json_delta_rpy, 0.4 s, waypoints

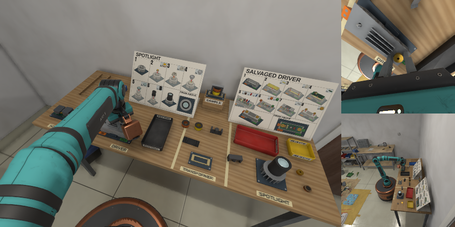R 410 268 69, 1 0 -100, 96 -27 1, 31. Base. Camera 158 -193 674, 56 40 -73, 60 -80 2

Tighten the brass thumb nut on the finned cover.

{"arm": {"position": {"x": -0.7, "y": 0.0, "z": -0.2}, "rotation": {"roll": 0.2, "pitch": 0.5, "yaw": 1.9}, "grip": 0.36}, "base": {"forward": 0.0, "left": 0.1, "turn_left": 0.0}}
